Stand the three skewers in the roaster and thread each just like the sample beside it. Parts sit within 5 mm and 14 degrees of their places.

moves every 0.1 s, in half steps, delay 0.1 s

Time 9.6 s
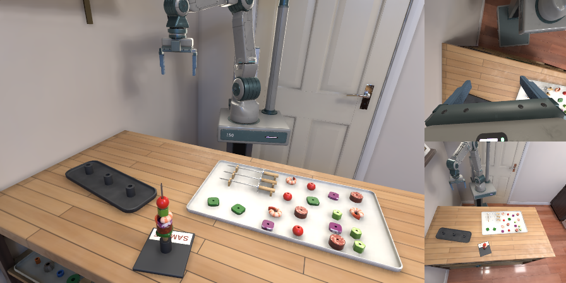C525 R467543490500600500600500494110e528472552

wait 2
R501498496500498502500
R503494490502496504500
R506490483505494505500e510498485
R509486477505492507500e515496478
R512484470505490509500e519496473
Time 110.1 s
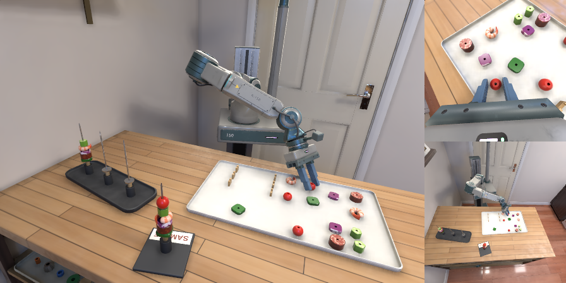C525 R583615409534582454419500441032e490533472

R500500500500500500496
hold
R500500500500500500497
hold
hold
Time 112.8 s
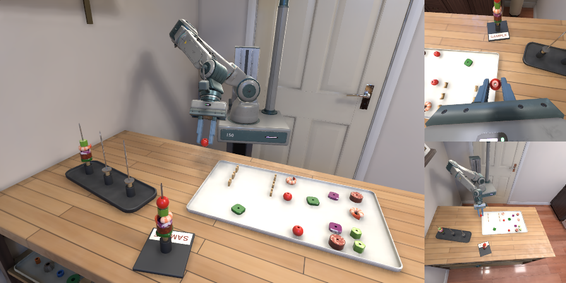C525 R492581417488582444402500520026e468508527

R377478515500538500500
R377480515500538500500e502494518
R377478515500540502500e499498512
R377478515500540502500e499502506
R377478515500540500500e498502500
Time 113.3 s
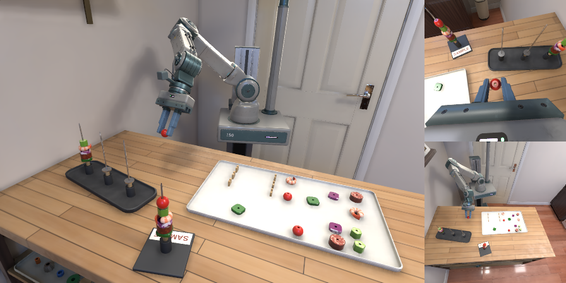C525 R460576420470582451415500552026e468506534

R377478517500540500500e497504494
R377478517500540500500e497506488
R379478517500538502500e494510483
R379478517500538502500e491516477
R381478517500538502500e490520471
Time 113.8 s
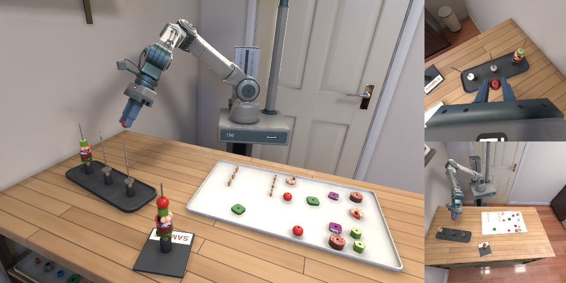C525 R429570424456582464437500578026e467508532

R389480516500530500500e488524471
R401482512500520502500e487524475
R425488511500512502500e488522483
R454492506
R480496502
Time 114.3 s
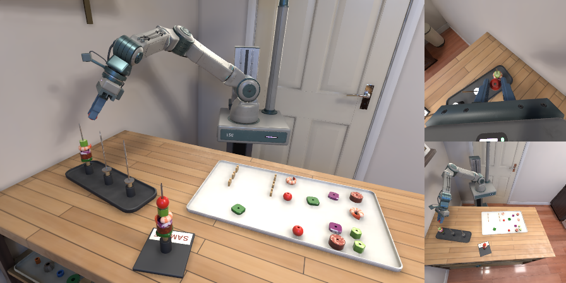C525 R405566427449582474454500589026e464514526

hold
hold
hold
R489498493
R476500489
R468502484
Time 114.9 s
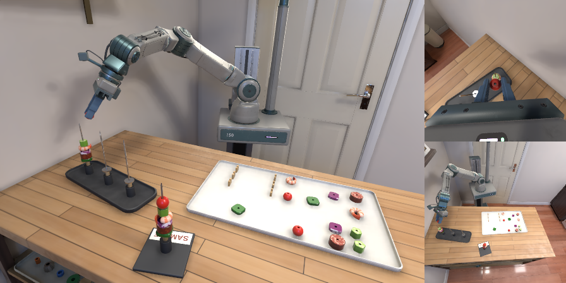C525 R403566427449582474455500589026e463515524

R468502484
R476504487
R487508492
R494512497
R498514500
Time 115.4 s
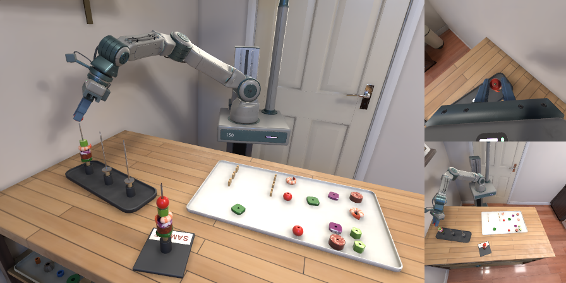C525 R396567423449582474454500589026e462520519

R500520500
R502528500
R500538500
R500544500e489518505
R500546502
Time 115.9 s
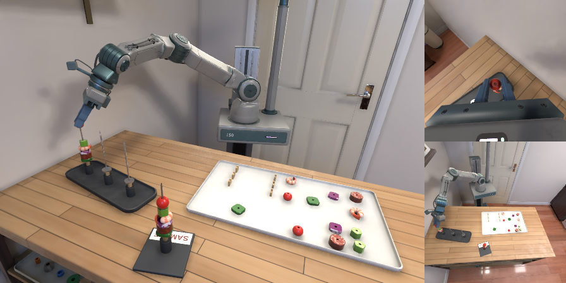C525 R396573423449582474454500589026e461521519

R500544500
R500534500
R500522500
R502510500
hold
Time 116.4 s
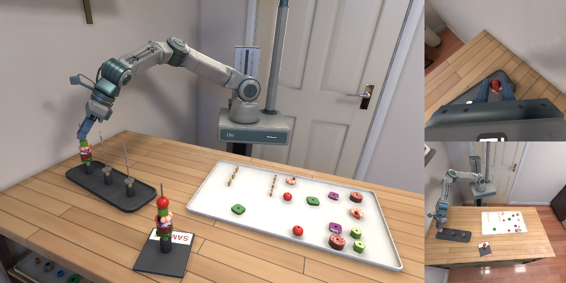C525 R396583423449582474454500589026e459525519

hold
R500500500
R500500500500500500514
hold
hold
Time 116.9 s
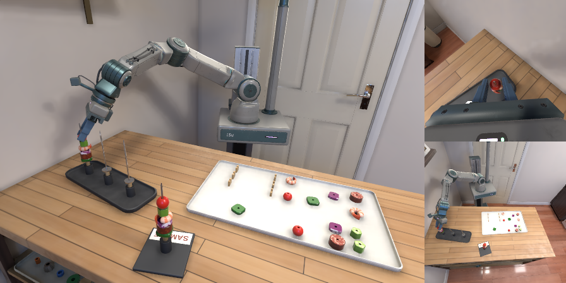C525 R396583423449582474454500589040e459525519

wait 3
R511498505
R527496509
R556496509e509472523
R581498504e515464522
R602504492500498500500e521462509
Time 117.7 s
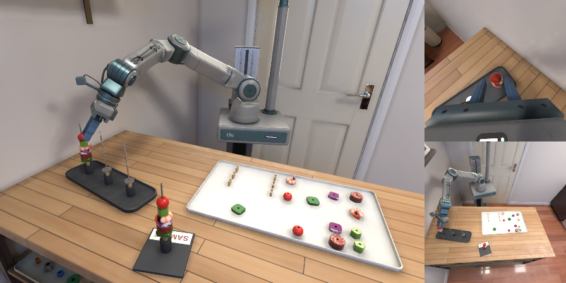C525 R404583425449582474454500589040e461520523

R610508480500498500503e524464495
R613514470500494498500e522474483
R610518462500492498500e521480473
R608522459500492500500e520488465
R609522454500490500500e519494457
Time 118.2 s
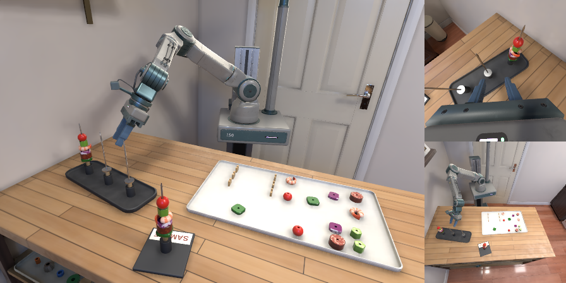C525 R428585420450582472451500587043e465514521

R609522452502490498500e518498453
R607522453500490498503e520500449
R607522453500490500500e522504447
R607524455500490500500e523508445
R607522453500490500500e525510441
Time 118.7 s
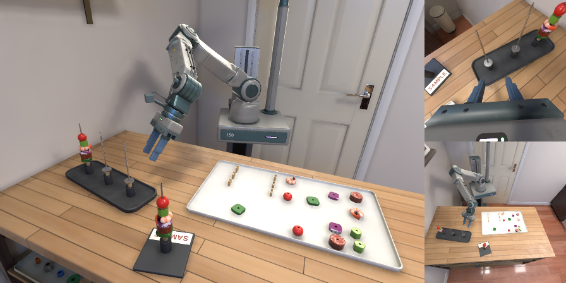C525 R456591408452582468444500583046e471513509

R607522453500490500500e527512438
R607522453500490500500e531514438
R607522455500490500503e535516437
R607522455500492500500e537518437
R607522453500492498500e540522435
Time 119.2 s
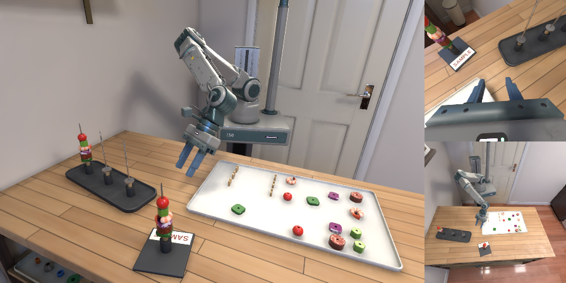C525 R483596397455582464437500578049e478516494

R607524453500490500500e544524434
R605524455500490500500e547526436
R600520458500492500500e549524442
R588518463500494500500e548524448
R565512472500496500500e536518463
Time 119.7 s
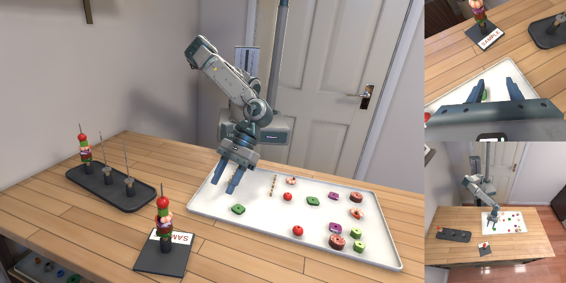C525 R510602386458582461432500573049e490522477

R540508483
R517502492
hold
R500500500
hold
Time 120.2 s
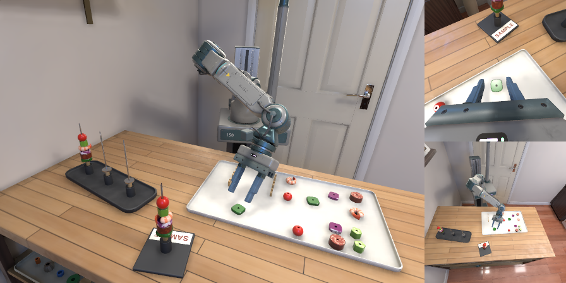C525 R520604382459582460431500572049e496525472

R498502500
R500510500
R500522502500500500497
R500538500
R498546500500498500497e495526491
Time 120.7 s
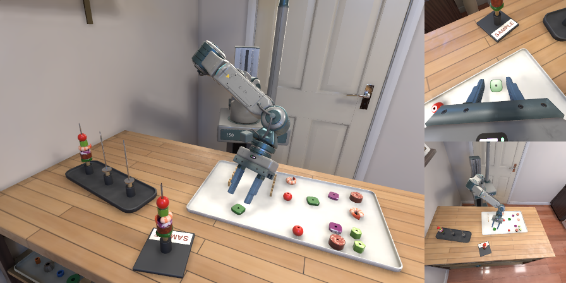C525 R520606382459582460431500572046e496525471

R498544500e495526491
R500532500e497520492
R502516500
hold
hold
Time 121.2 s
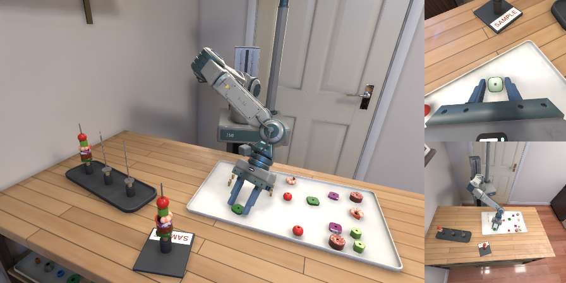C525 R520615382459582460430500571043e495531469

R500500500500500500497
R500500500500500500496
hold
R500500500500500500497
hold
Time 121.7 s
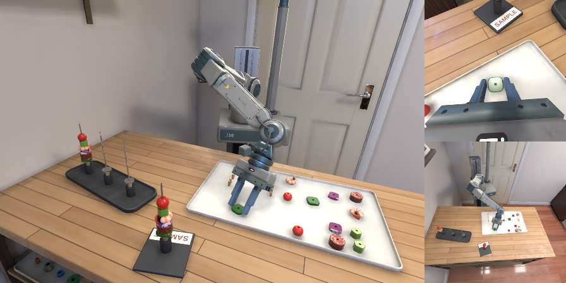C525 R520615382459582460430500571036e495531469

R500500500
hold
R500500502500500500497
R500500500500500500496
R500500500500500500509
hold
R500500500500500500497
R500500500500500500509
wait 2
R498488500
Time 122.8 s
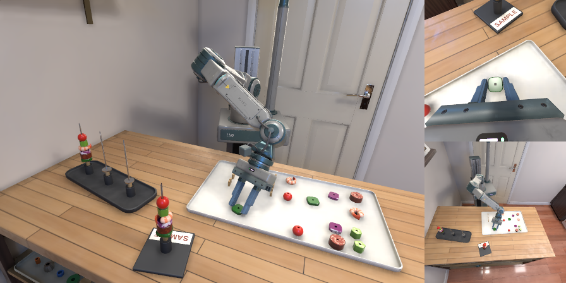C525 R520615382459582460430500571035e495531469

R496472502
R487448508
R474432515e482460534
R451422524500502500500e468454550
R434424534e461452559
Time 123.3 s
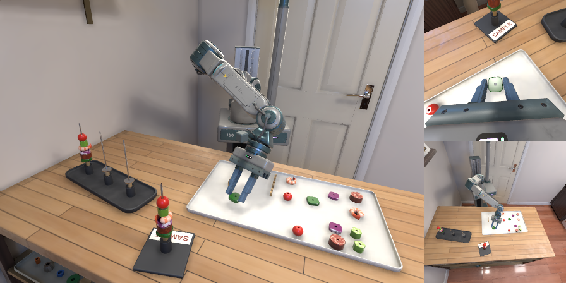C525 R516604384459582460430500571035e494525473

R420432540500506500500e460452567
R413442545500508500500e462458567
R407454548500510500500e464464569
R403460548500512500500e466468567
R403464548500512500500e470474564
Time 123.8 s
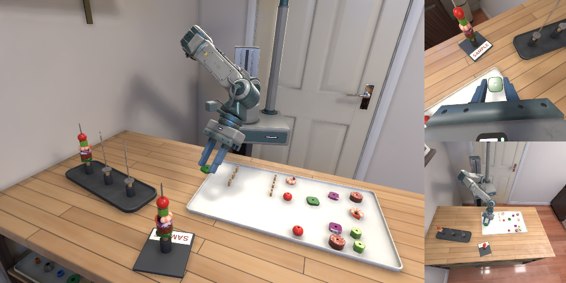C525 R492588395456582463435500576035e482512493

R403464546500512500500e472478564
R401466544500512500500e475482561
R398464541500510500500e477486557
R396466537500510500500e478490551
R395466535500512500500e479494545
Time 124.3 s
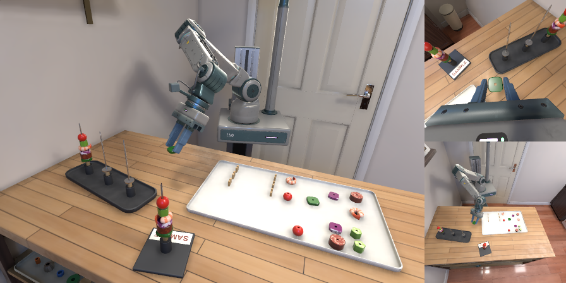C525 R469580405453582467442500581035e477508505

R397466531500512500500e483498538
R396464527500512502500e484504532
R394466523500510502500e483508522
R394466519500510500500e484512514
R401470512500510500500e485514506
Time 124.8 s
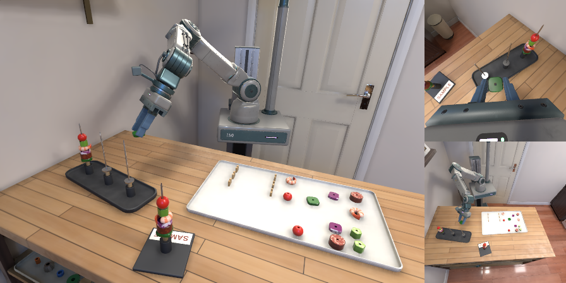C525 R440570412450582472451500587035e471509516

R414474508500508500500e486518500
R438480504
R460488503
R482494500
hold
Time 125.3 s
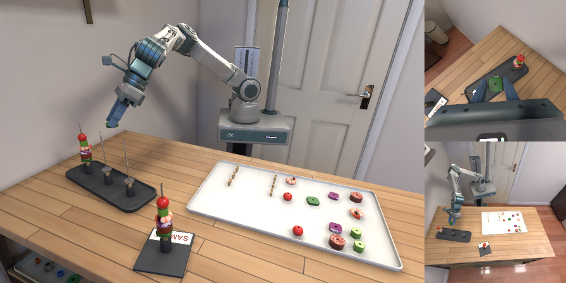C525 R425566413449582474454500589035e469512515

hold
hold
hold
R489500493
R478500489
R468502484
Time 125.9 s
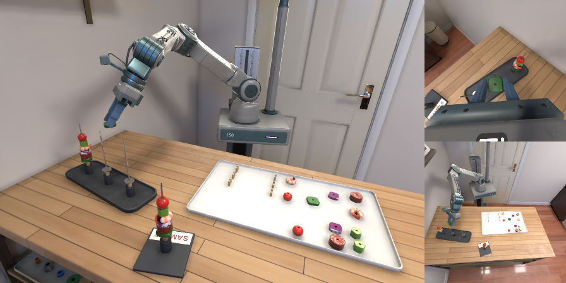C525 R423566412449582474454500589035e468513514

R468502484
R476504489
R487508492
R494510497
R498514500
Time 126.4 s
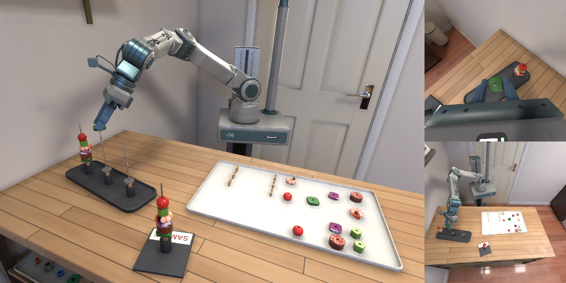C525 R418567409449582474454500589035e468516510

R500526500
R500538500e490516501
R500550500e486522502
R500558502e486522500
R500564502e488522497
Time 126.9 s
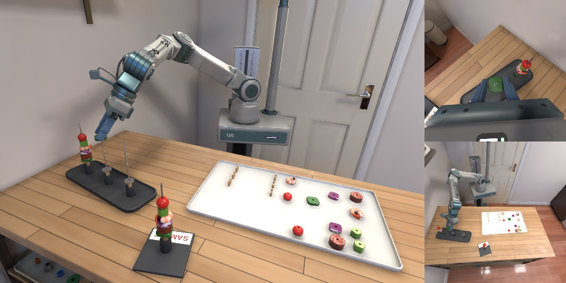C525 R418576409449582474454500589035e466519510

R502570500e487524496
R500570500e487526494
R500568500e487526494
R500562500e489526493
R502552500e491522493
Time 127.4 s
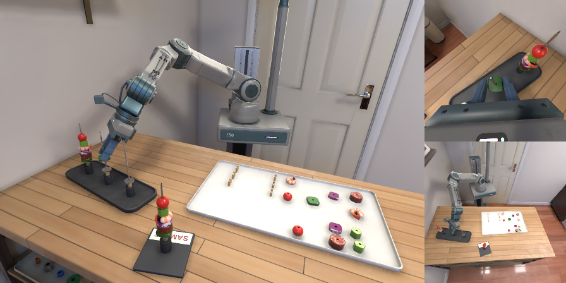C525 R418595409449582474454500589035e462527509

R500538500
R500524500
hold
hold
hold
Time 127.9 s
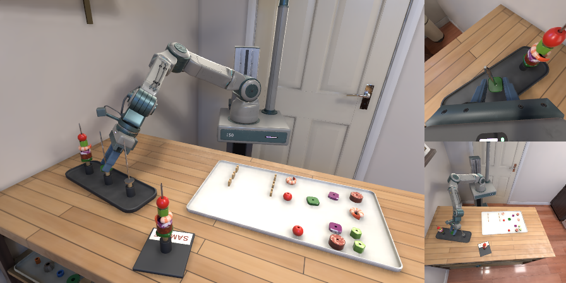C525 R418601409449582474454500589035e461529508

R500500500
hold
R500500500500500500515
hold
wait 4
R511498505
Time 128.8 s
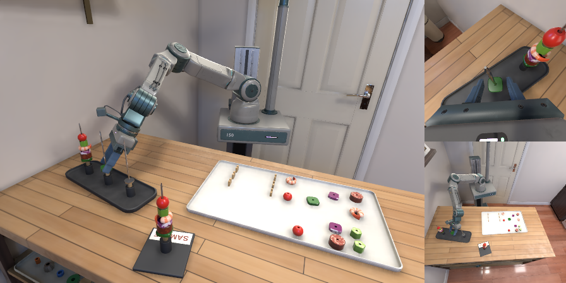C525 R418601409449582474454500589050e461529508

R526496511
R554492515
R577492517e514464512
R598492512500498500500e517464508
R610496507500496500500e520466500
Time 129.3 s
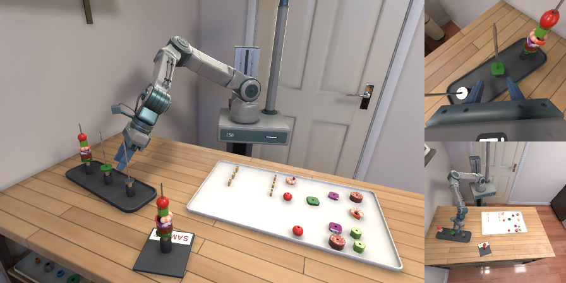C525 R430600412449582473454500589050e463523511

R619498498500486500500e520470496
R620500491502478500500e518474496
R618502490502470500500e516480496
R617502486500464500500e515482494
R619504483500462498500e513486492
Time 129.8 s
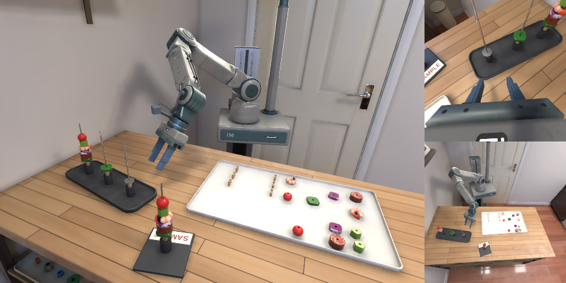C525 R463600411455582464437500577050e468515510

R619502483500462498500e512490486
R619504483500464498500e514494480
R619504483500464500500e515496476
R621504483500462500500e517500472
R621504485500462500500e516502470
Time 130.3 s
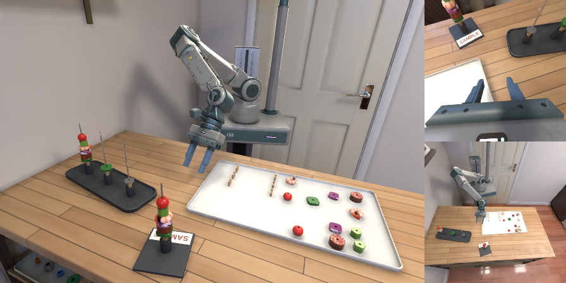C525 R490600408468582452417500556050e471513506

R619502485500464500500e516504468
R619504485502464500500e519506461
R621504485502462498500e521506461
R621504487500462498497e523508459
R619504487500464500500e525510457
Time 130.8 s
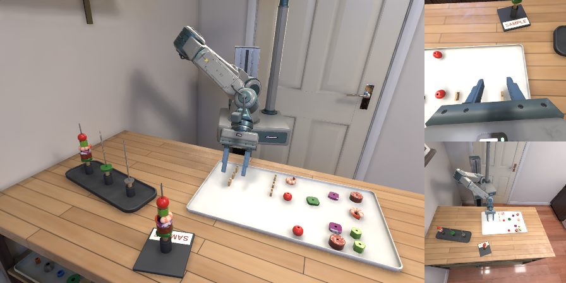C525 R520601404485582445403500526049e477514498

R619504487500464500500e528512452
R621502487500462500500e530514452
R622502489500462500500e534516451
R620502489500464498500e538518451
R619502487500464498500e540518451
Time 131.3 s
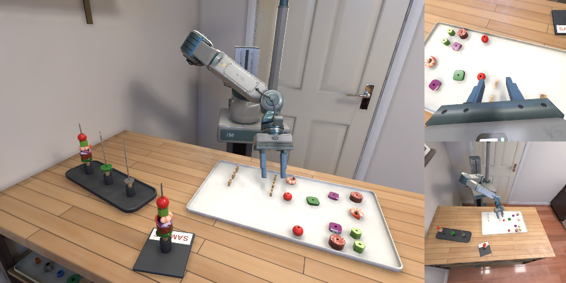C525 R551602402503582443400499494047e484518485

R619502487500462500500e544520448
R622504489500462500500e548522448
R622504489500464500500e550524450
R620504491500464498500e552528451
R620502491500464498500e555528453
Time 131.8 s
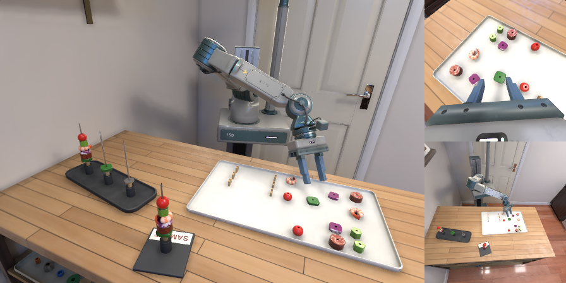C525 R582603399521582447407500462047e496523473

R618502492500466500500e559528454
R608502491500474500500e561528458
R596504492500482500500e560524464
R568502494498490498500
R544500497
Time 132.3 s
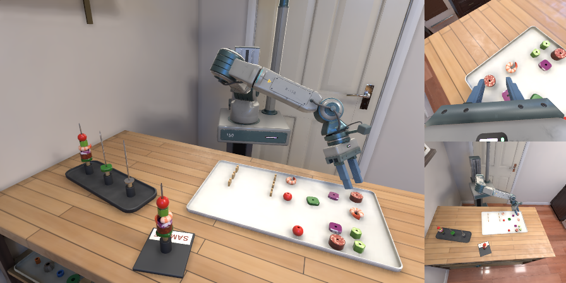C525 R609604397533582454419500442047e512530461

R518500498
R506500499500500500500
hold
hold
R498510500
R498522500500500500497
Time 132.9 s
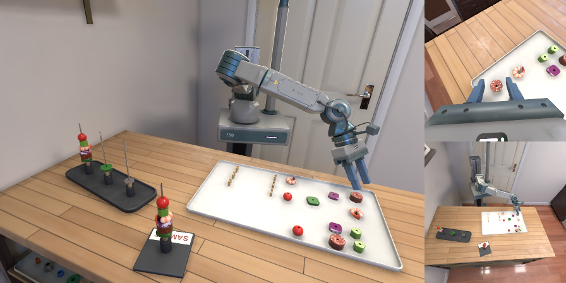C525 R613604397534582453419500441047e516531460

R500538500
R502544500500500500497e503528488
R500542502
R498534500500500500497
hold
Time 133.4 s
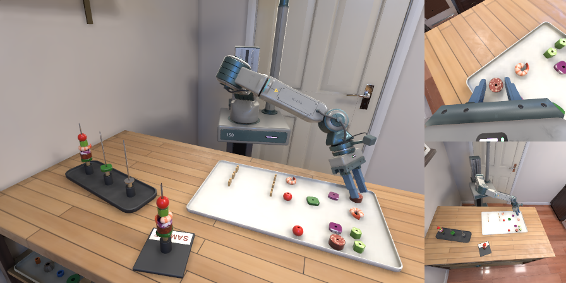C525 R613612397534582454419500441041e517535458

R500506500
hold
R498500500500500500497
R500500500500500500496
hold
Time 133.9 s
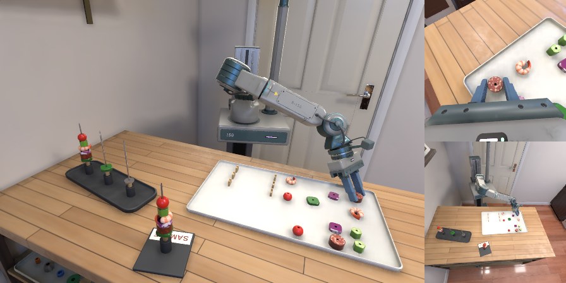C525 R613615397534582454419500441034e517536457

R500498500500500500497
hold
hold
hold
hold
hold
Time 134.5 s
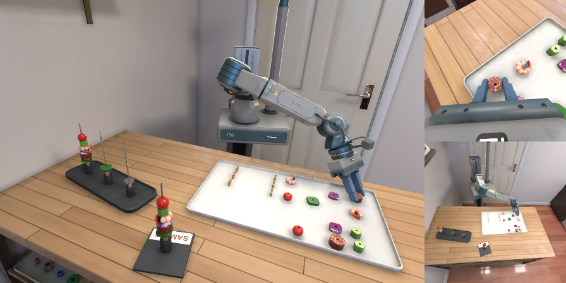C525 R613615397534582454419500441031e517536457

hold
hold
R500500502500500500497
R500500502500500500496
R500500500500500500509
R500500500500500500497
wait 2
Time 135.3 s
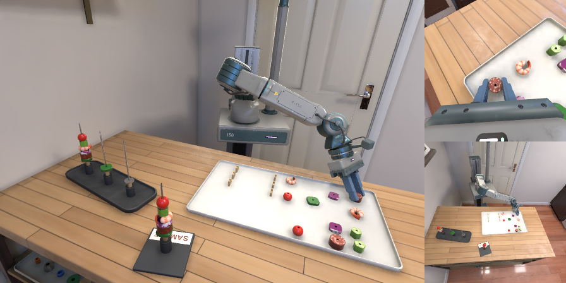C525 R613615397534582454419500441028e517536457

R500500500500500500496
R500500500500500500509
R500500500500500500497
R500500500500500500509
R500500500500500500509
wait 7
R498488500
